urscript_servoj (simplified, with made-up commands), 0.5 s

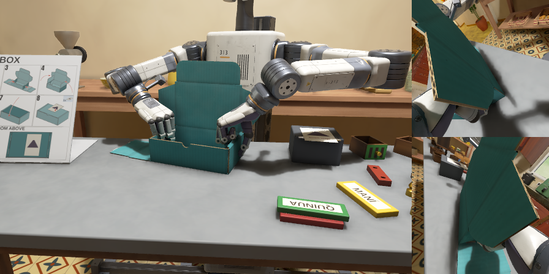R joints 69 35 -71 92 100 -55 -23, 542 -13 30, -11 23 -97, 31 93 19, 0, tips 10 41 122, 17 50 125, 6 45 63, -10 43 56, -22 42 50. L joints 84 55 -89 100 112 -57 -45, 521 173 31, 2 -2 -100, -15 99 -2, 12, tips 15 -24 123, 17 -51 124, 6 -51 68, -9 -43 55, -21 -41 52. Torso joints 581. Base. Camera 1151 444 287, -83 -46 -31, -49 87 1
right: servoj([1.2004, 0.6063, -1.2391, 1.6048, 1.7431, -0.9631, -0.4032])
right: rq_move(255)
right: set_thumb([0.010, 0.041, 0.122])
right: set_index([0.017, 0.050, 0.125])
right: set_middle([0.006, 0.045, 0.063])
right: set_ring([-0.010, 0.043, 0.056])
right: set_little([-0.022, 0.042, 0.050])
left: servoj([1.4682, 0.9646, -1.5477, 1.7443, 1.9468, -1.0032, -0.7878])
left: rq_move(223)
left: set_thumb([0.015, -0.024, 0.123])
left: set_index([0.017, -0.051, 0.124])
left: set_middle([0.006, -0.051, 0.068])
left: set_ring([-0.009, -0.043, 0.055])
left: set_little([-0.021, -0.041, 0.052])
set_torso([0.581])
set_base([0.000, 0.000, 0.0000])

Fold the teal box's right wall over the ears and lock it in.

right: servoj([1.1908, 0.5964, -1.2395, 1.5831, 1.7605, -0.9717, -0.4171])
right: rq_move(254)
right: set_thumb([0.027, 0.068, 0.109])
right: set_index([0.022, 0.027, 0.114])
right: set_little([-0.022, 0.042, 0.051])
left: servoj([1.4430, 0.9591, -1.5549, 1.7246, 1.9512, -0.9972, -0.8072])
left: rq_move(224)
left: set_thumb([0.015, -0.025, 0.126])
left: set_ring([-0.009, -0.043, 0.058])
set_torso([0.580])
set_base([0.000, 0.000, -0.0002])
